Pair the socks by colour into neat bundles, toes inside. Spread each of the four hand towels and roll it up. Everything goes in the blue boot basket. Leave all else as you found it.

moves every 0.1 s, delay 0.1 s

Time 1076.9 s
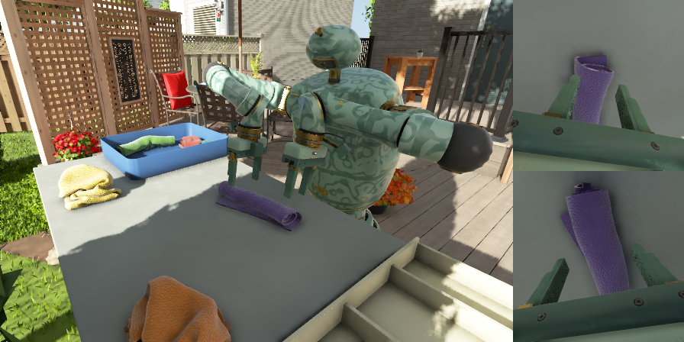C523 R494590441491599493569511572085e469524509 L526584411482598492428482433049e596541376

R511500488503499496500 L515484484503499501500
R510504490502499497503 L516482483503500502500
R509506491502499497500 L516481482
R508506491502499497503 L515482482502500501496
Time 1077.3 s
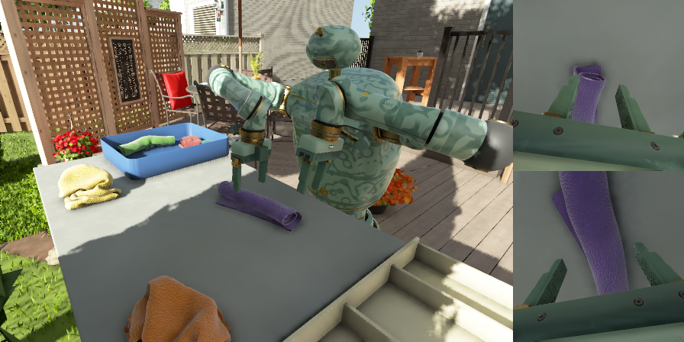C523 R499591435496600497568504573091e472526503 L532577404480598497428483432049e608540375

R508506491502499497500 L515481482502500502500
R508507492502499498500 L515481482502499502500
R505515495 L512486487
R502524499 L507489492501500500500
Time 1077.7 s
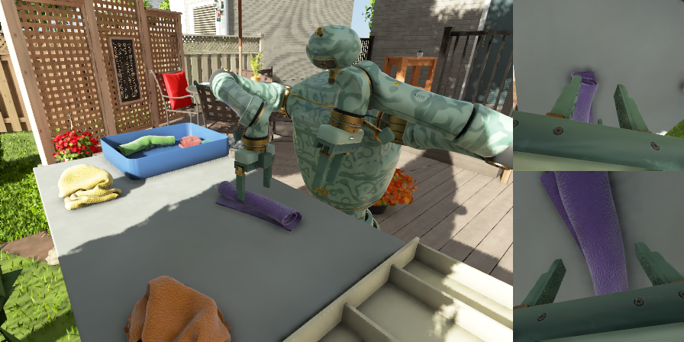C523 R502596432499600500567500574094e475530498 L538569396478597499429483431045e617539376

R500527501 L505491494
R500526501e498512498 L505492495
R501515500 L503495497
L501498499
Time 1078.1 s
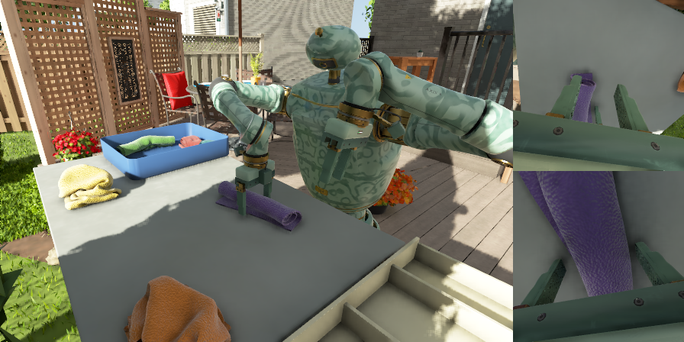C523 R502606432500600500567500574094e474535497 L540566394478598500429484431045e619539376

hold
R500499501
R500499501500500500487
hold
R500500500500500500482
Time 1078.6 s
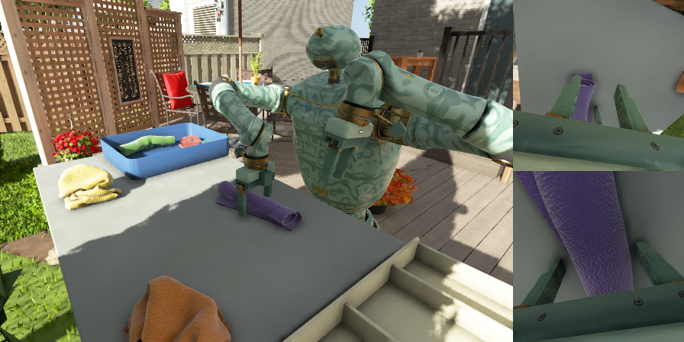C523 R502606432500600500567500574081e474535497 L540566393478598500429484431045e619539376

hold
R500499501500500500490
R500499501500500500490
R500499501500500500490
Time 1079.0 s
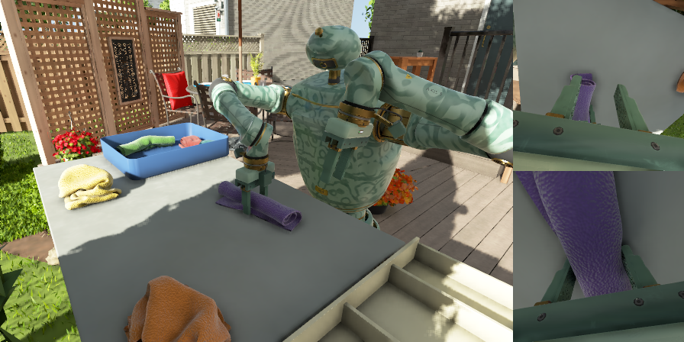C523 R502606432500600500567500574058e474535497 L540566393478598500429484431045e619539376

R500500500500500500490
R500500500500500500490
R500499501500500499490
R500499501500500500490
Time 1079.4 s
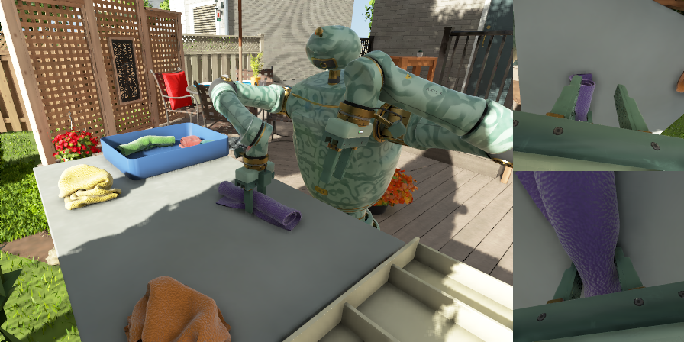C523 R501606432500600500567500574039e474535497 L540566393478598500429484431045e619539376

R500500501500500500490
R501500500500500500495
hold
hold
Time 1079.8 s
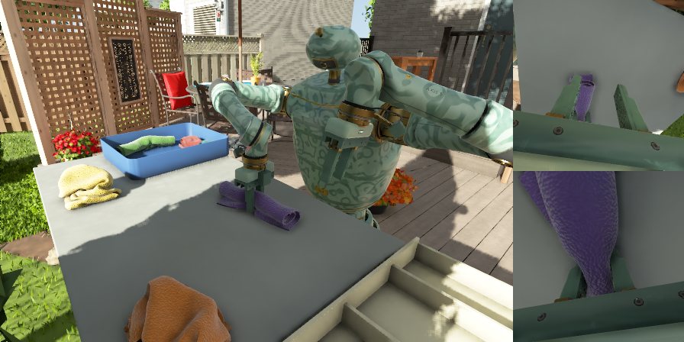C523 R501606432500600500567500574027e474535497 L540566394478598500429484431045e619539376

R500499501500500500492
hold
hold
hold
R499490502
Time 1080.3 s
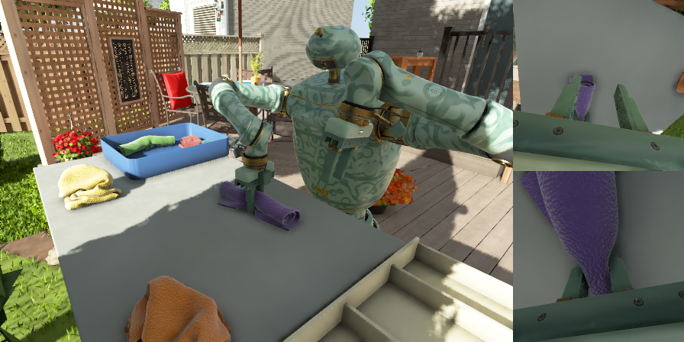C523 R501606432500600500567500574024e474535497 L540566393478598500429484431045e619539376

R498479504500500500506
R498475505 L501499501
R499475505
R499475504500499500500
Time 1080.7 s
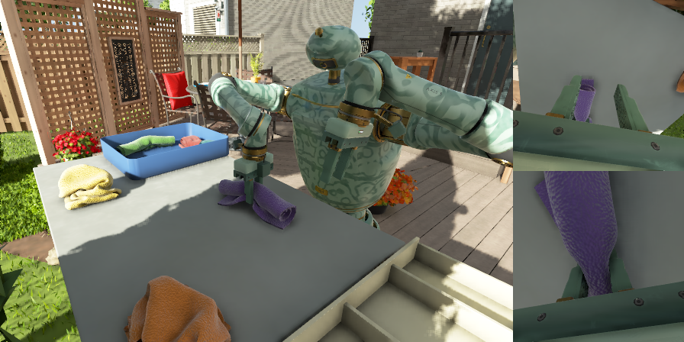C523 R500598434500600500567500574024e473529500 L540566394478598500429484431045e619539376

R497476505
R492477511500498500500
R488478518500496500500
R486480521500495500500
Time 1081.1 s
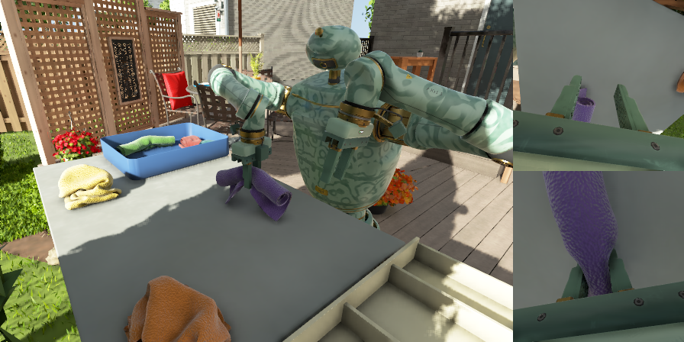C523 R498587437500600500565501576024e471523506 L540566393478598500429484431045e619539376

R485480522500494500500
R485480521501495499500
R485479521501495500500
R485479521501495500500
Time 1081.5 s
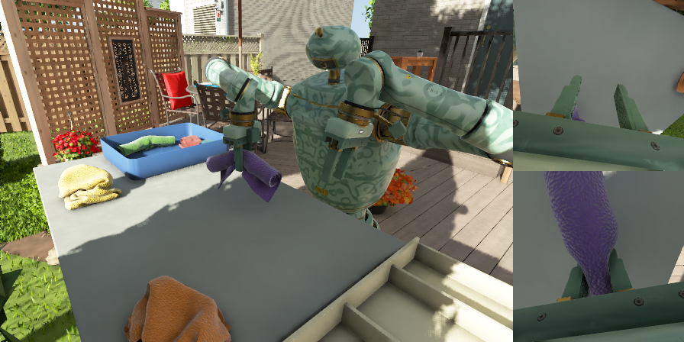C523 R491579447500600499559500581024e468518517 L540566394478598500429484431045e619539376

R485480521500494500500
R481485523500493500500
R476490526501491500500
R474491527501490500500
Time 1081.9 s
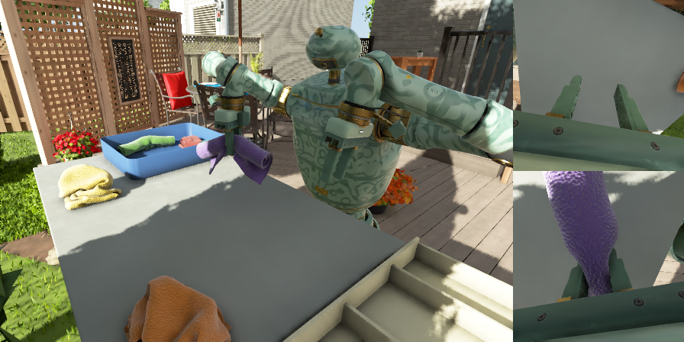C523 R483571456500600499550501587024e465515529 L540566394478598500429484431045e619539376

R474491527501490500500
R474491527501490500500
R474491526500490500500
R474491526500490500500
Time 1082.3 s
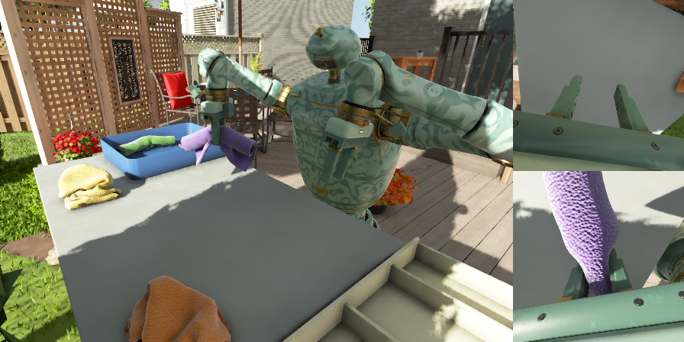C523 R471568468501600499536500593024e463514542 L540566394478598500429484431045e619539376

R474491527501490501500
R473494526502489501500
R471496526502488500500
R470498526502488500500
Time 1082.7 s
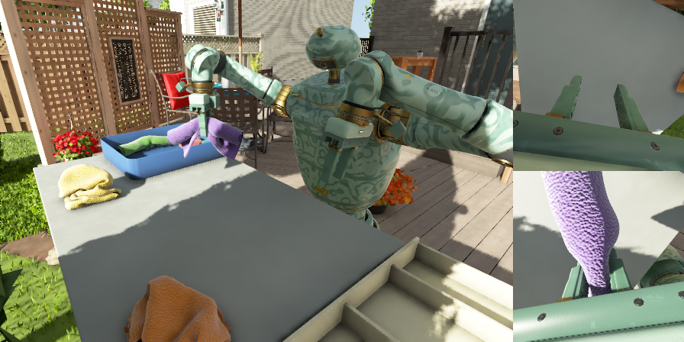C523 R459565479500600501520499598023e462514552 L540566394478598500429484431045e619539376

R470499526502487501500
R471498525502487501500
R471498526502487500500
R470498526503488500500
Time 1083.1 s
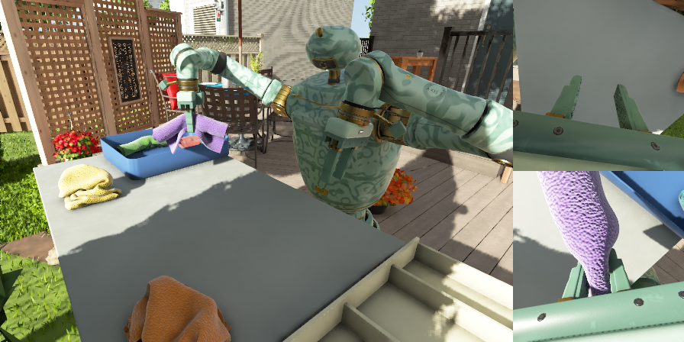C523 R446564491500600503500497600023e463515560 L540566394478598500429484431045e619539376

R470498525503488501500e500504510
R470498525502487501500e499506510
R471499525502487500500e499507509
R472501525502487501500e499506508
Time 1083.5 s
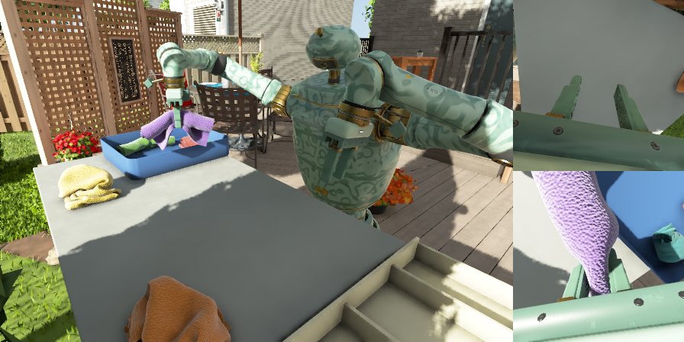C523 R432564502499600506481494598022e463517564 L540566394478598500429484431045e619539376

R474504523503487502500e499507508
R475504522503487502500e498508506
R474505523502487501500
R474505522502487501500
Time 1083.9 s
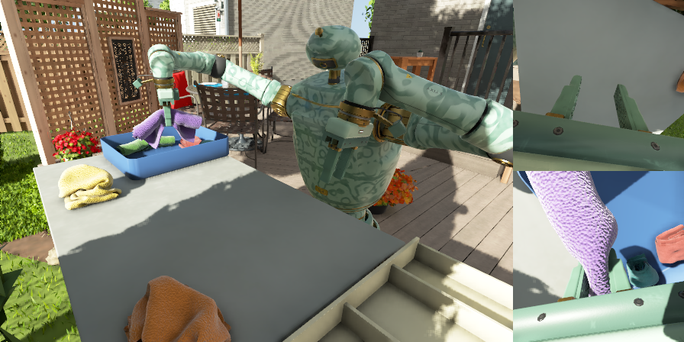C523 R420566512496600509462491592022e462521567 L540566394478598500429484431045e619539376

R474505522503487502500
R474505523503487502500e497509503
R476505521502488501500
R485503513501492501500
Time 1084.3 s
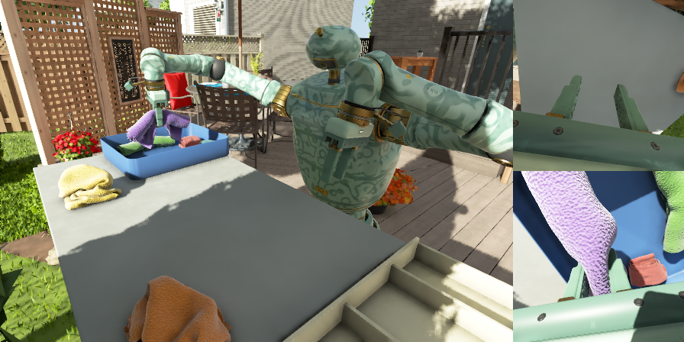C523 R409568521493599511445487582022e461524568 L540566394478598500429484431045e619539376

hold
hold
R501499500
hold
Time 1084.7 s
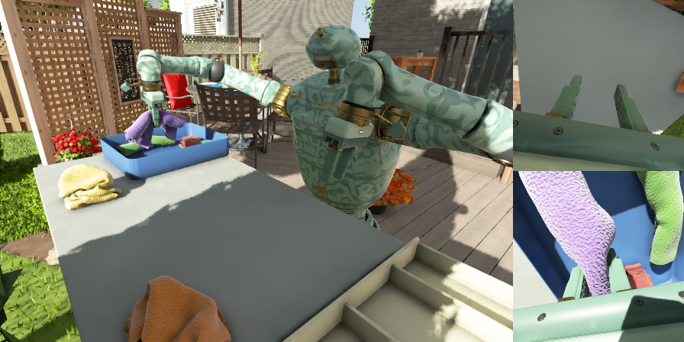C523 R406569523492599511441486580022e461524569 L540566394478598500429484431045e619539376

hold
hold
hold
hold
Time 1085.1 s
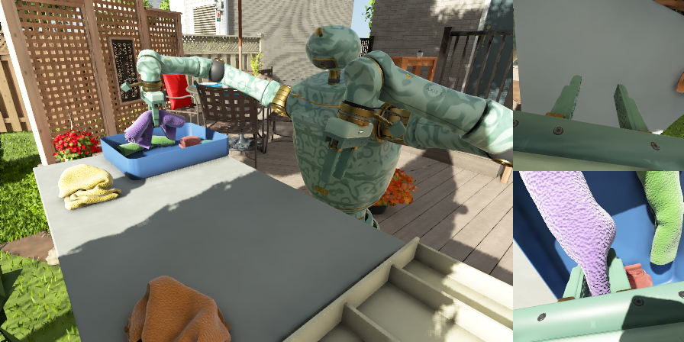C523 R406569523492599511441486580022e461524569 L540566394478598500429484431045e619539376

hold
hold
hold
hold
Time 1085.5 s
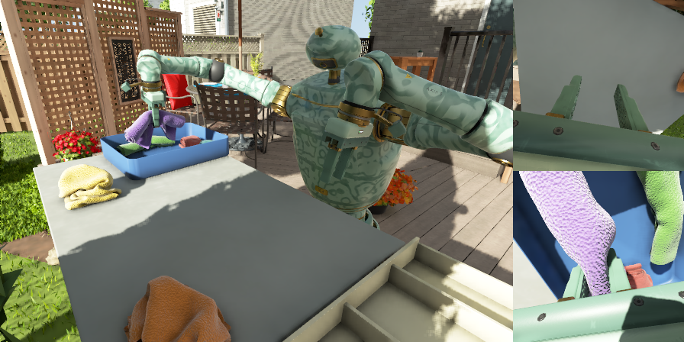C523 R406569523492599511441486580022e461524569 L540566394478598500429484431045e619539376

hold
hold
hold
hold
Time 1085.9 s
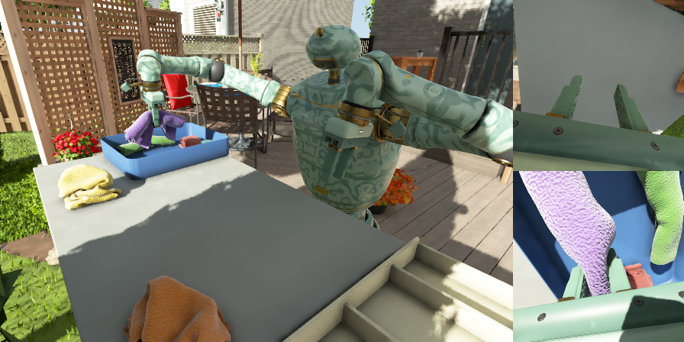C523 R406569523492599511441486580022e461524569 L540566394478598500429484431045e619539376

R495507503501499500500
R489515506
R487518507501498501500
R487518507501498502500
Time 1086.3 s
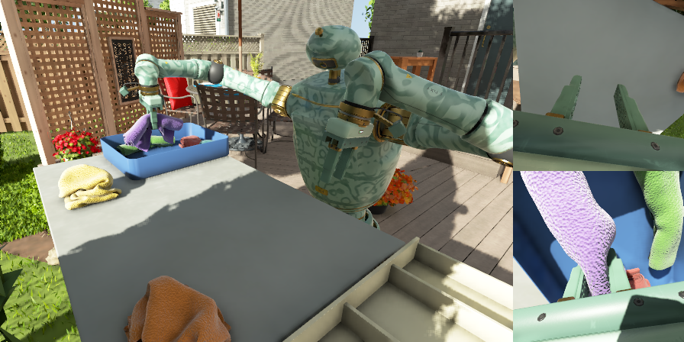C523 R402575525491599512440485578022e460526568 L540566394478598500429484431045e619539376

R488517507501498502500
R488517507501498501500
R490515508
R492514508
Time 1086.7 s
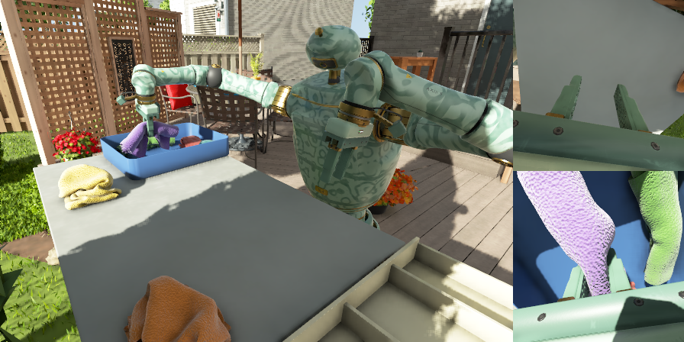C523 R397582528490599513438483577022e458530567 L540566394478598500429484431045e619539376

R494513508
R494513508
R494512507
R494512508
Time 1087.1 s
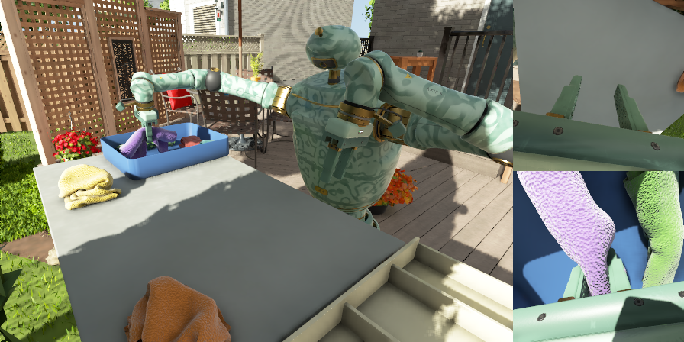C523 R394588532490599513439483577022e458534567 L540566394478598500429484431045e619539376

R495512509
R497511510
R498510510
R498510510
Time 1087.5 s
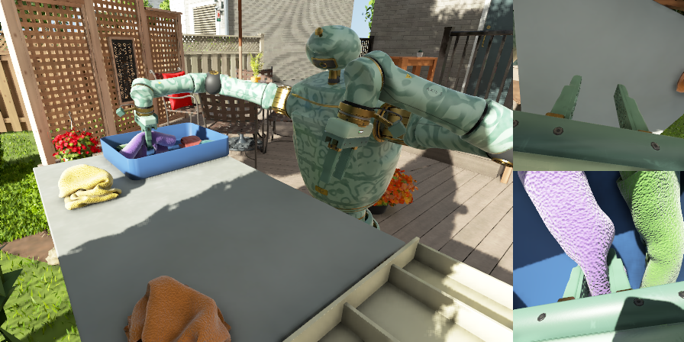C523 R392594536490599513439483577022e457536569 L540566394478598500429484431045e619539376

R498510510
R498510510
R501510508
R504509505
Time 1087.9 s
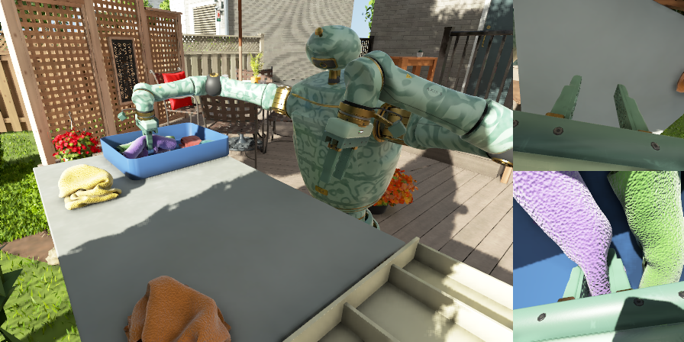C523 R391599539490599513439483577022e458539571 L540566394478598500429484431045e619539376

R505508504
R505508504
R504506502
R503505500
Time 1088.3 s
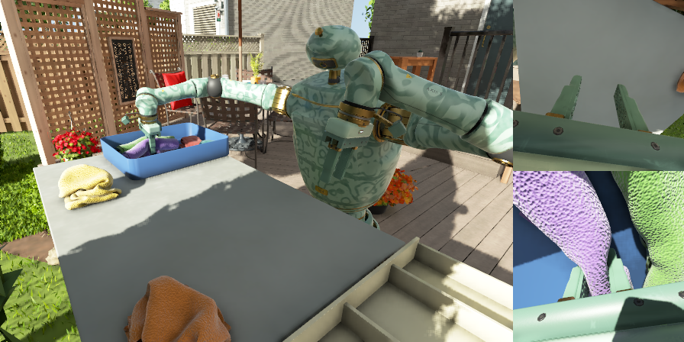C523 R393602541490599513439483577022e458540574 L540566394478598500429484431045e619539376

R503505499
R504504499
R503502499
hold
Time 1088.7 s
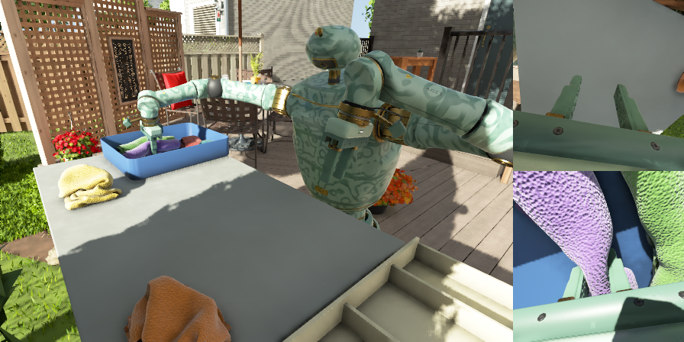C523 R394604540490599513439483577022e459541575 L540566394478598500429484431045e619539376

hold
hold
R498499504
R495499507501500500500
R494499508
